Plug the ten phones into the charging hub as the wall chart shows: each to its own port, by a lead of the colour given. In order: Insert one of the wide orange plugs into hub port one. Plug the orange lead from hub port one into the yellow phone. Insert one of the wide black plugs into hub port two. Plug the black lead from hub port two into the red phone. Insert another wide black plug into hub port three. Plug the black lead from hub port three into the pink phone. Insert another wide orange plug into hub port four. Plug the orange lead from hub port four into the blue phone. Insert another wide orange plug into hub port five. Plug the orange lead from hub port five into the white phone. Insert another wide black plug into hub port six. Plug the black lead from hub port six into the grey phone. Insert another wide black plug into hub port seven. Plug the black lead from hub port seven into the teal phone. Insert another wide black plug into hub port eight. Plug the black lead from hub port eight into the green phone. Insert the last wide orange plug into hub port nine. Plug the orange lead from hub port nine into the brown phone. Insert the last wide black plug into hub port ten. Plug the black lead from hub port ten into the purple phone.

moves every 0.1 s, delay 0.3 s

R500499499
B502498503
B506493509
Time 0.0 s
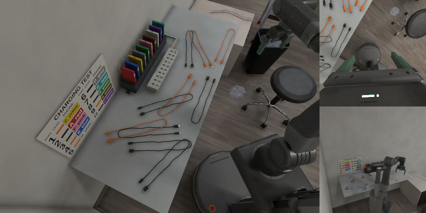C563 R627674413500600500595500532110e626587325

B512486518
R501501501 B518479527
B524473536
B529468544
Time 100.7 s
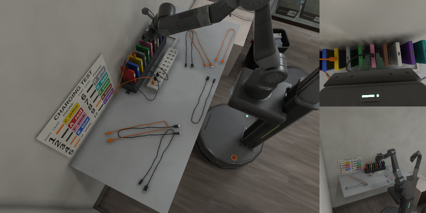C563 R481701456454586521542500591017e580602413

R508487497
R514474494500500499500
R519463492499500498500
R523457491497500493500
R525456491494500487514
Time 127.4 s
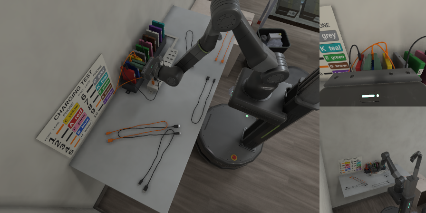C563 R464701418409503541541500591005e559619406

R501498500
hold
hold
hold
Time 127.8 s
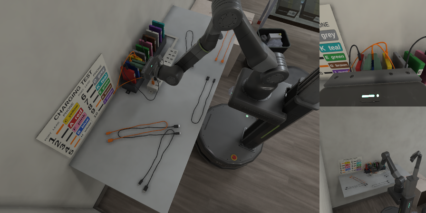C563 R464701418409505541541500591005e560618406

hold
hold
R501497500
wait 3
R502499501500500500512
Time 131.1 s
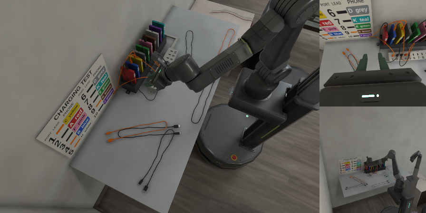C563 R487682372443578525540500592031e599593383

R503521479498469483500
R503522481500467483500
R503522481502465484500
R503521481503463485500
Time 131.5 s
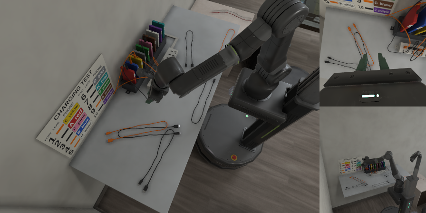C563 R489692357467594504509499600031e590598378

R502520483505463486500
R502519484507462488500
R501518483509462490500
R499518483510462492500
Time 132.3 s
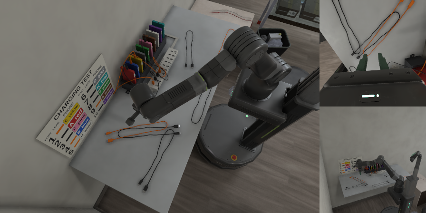C563 R488711341506599509414500551031e569618364

R486513488511462501500
R483512490511462503500
R481509491511462504500
R479508493510462506500
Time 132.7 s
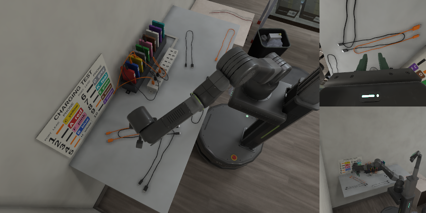C563 R483718335499596528400500495031e564629354

R477506495509462507500
R475504497507462508500
R473502497506461509500
R471501498505461511500
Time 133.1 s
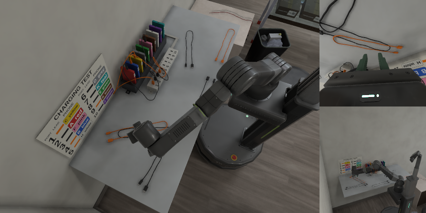C563 R474722331474590536420500440031e565633348

R470502499503461511500
R468502499501462511500
R465501499499464511500
R466504498498468510500
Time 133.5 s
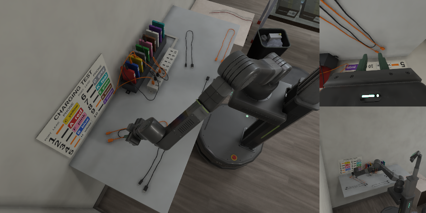C563 R461724329445581520467501406031e565630351

R469510498498477508500
R476516499498487505500
R485517499499494503500
R493513500
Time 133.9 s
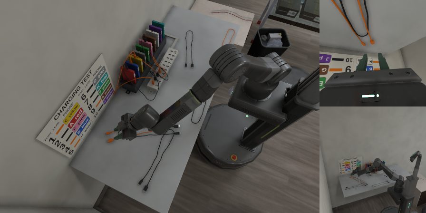C563 R446726328432572489517500401031e559632359

R498509500
R500504500
hold
hold
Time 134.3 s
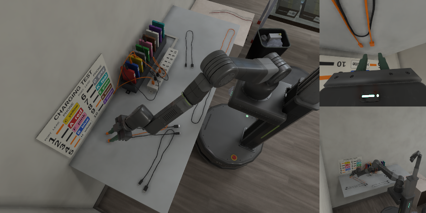C563 R440734328431570482525500403031e553640360

R500503500499500500493
R499508500
R498512500500499500500
R498513500
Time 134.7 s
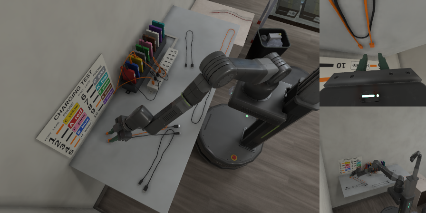C563 R440735328430570482525500403031e552641360

R498513500500499500500
R498510499
R499507499
R500505500
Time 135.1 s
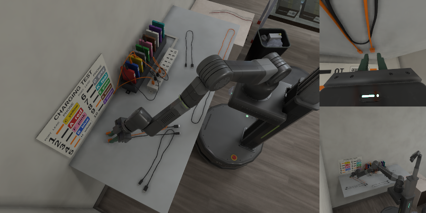C563 R439741327431570481526500403024e550645359

hold
hold
hold
R501499501500500500475
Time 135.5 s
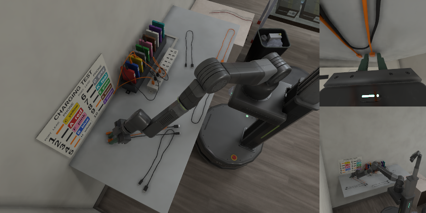C563 R438744327431570481526499404024e549648359

hold
hold
hold
hold
hold
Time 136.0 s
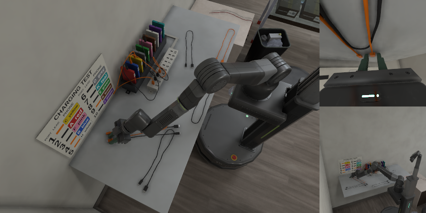C563 R438744327431570481526499404024e549648359

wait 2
R503492500
R505484501500501499500
R511473503501504496500
R521467504503507491500
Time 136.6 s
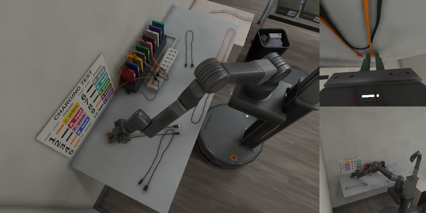C563 R438744327431570481526499404014e549648359

R540471503503512483500
R556481504504516476500
R564487504503520472500
R565488506501522469500
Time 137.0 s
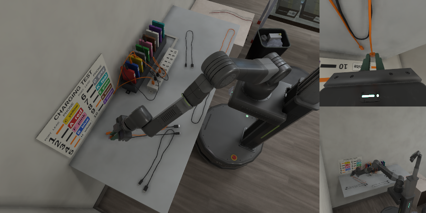C563 R444733328437576487519499402014e554639358

R564486512498524470500
R561484520496526472500
R555482530495527479500
R548480540495529486500
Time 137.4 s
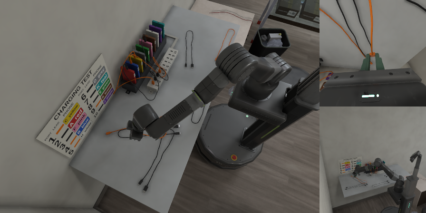C563 R471727330472596502488499401014e564628357

R539479549497530492500
R531479555499530497500
R526481558500531499500
R523483560501531499500
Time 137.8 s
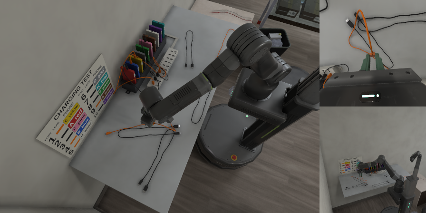C563 R493719344498600499448499415014e571616365

R523488561501531499500
R523493561500531499500
R523499562495530498500
R523505562490528497500
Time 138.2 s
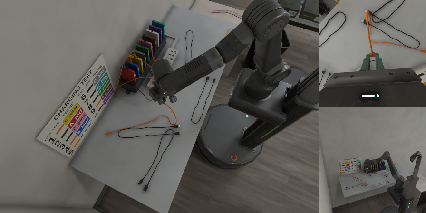C563 R504711369500600499415499447014e581603379

R523511561483527497500
R523515559478526498500
R522516559475524500500
R520517557474522503500
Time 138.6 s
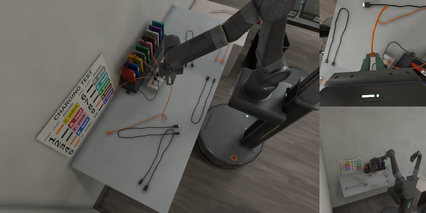C563 R515712395501599487401499489014e587597393

R511521549475520505500
R501525539478517506500
R488524526485512505500
R480520515492508503500
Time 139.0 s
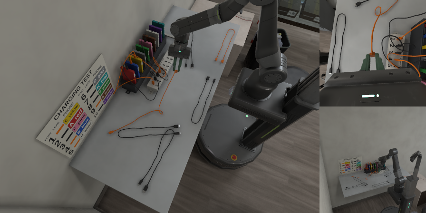C563 R524720420487587452403500526014e586598415

R479513508
R481507507
R486503506
R492501504
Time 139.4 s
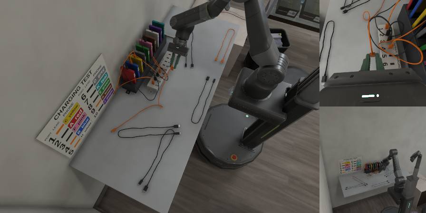C563 R518730431473575439409501541014e577608432

R497500501
R500499500
hold
hold
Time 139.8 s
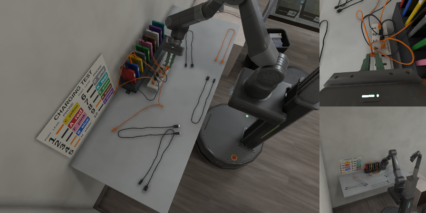C563 R512732433473575439409501541014e573612434

hold
hold
R500500499
hold
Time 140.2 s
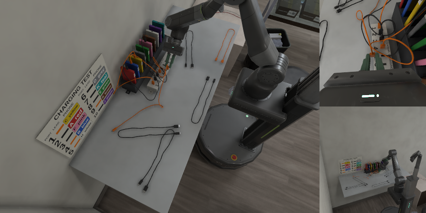C563 R512732433473575440409501541014e573612434

hold
R501500499
hold
hold
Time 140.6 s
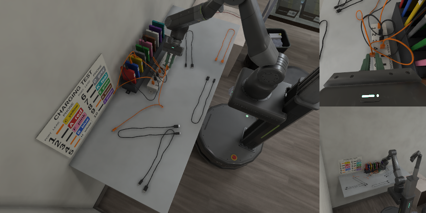C563 R512732433473575440409501541014e573612434

R501499500
hold
hold
hold
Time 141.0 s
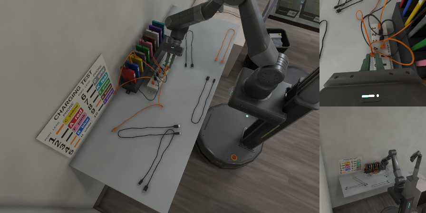C563 R512732433473575440409501541014e573612434

hold
hold
R495498505498501502500
R490497509497501503500
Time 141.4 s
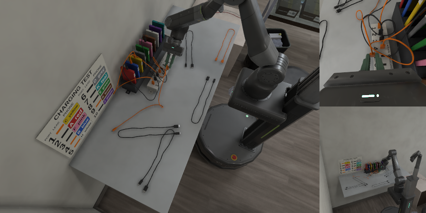C563 R512732433473575440409501541014e573612434

R489499511497501502500
R490501509497501502500
R492502507
R495503504
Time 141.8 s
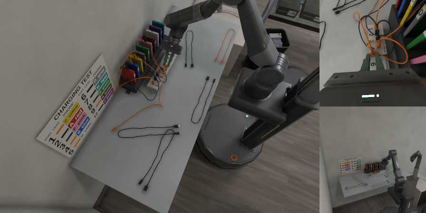C563 R509731436471573438409499542014e572614436

R498502502
R500501500
R499500497
R497500494
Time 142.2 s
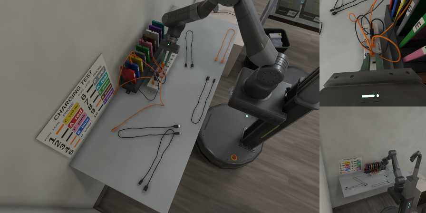C563 R506733439469571436410499543014e570617439

R496500494
R496499494
R499499497
hold
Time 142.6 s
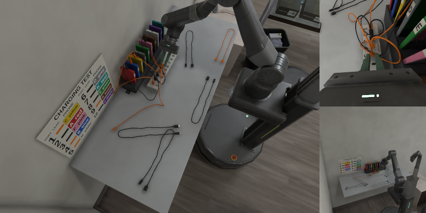C563 R504733438469571437410499543014e569618438

hold
R501500500
R501501500
R501502500
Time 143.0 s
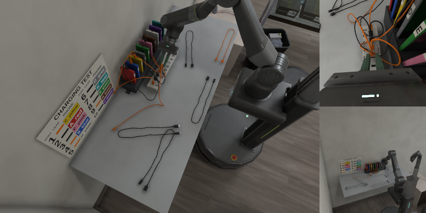C563 R504733437469571437410499543014e569618438

R501504500
R501508500
R501510500
R501510500
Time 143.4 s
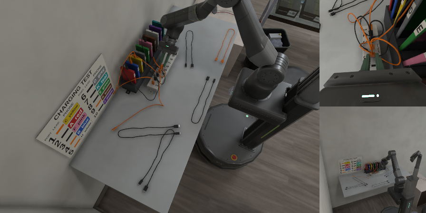C563 R504734437469571436410499543014e568618438

hold
hold
R501502499
R501499499
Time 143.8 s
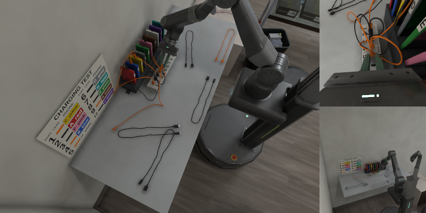C563 R504735437469570435410499543014e567620439

R501498499
hold
hold
R501498500500500500510
R501498500500500500509
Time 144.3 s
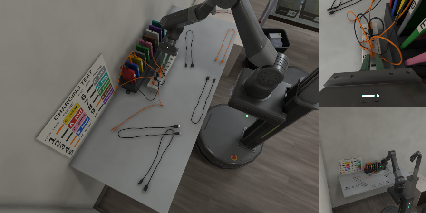C563 R504735437469571436410499543014e567619439

hold
hold
hold
hold
R502497501
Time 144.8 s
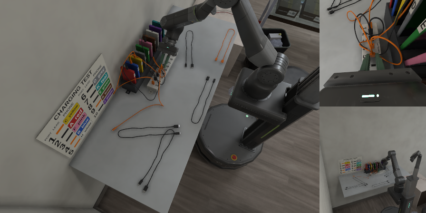C563 R504735437469571437410499543024e568619438

R503490505499500500500
R505479510501500499500
R508468515504500498500
R513461512509502495500
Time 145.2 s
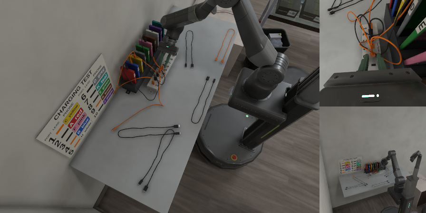C563 R504734437469571437410499543023e568618438

R519461502516506492500
R523470486520511489500
R525485470520517487500
R523497464518520487500
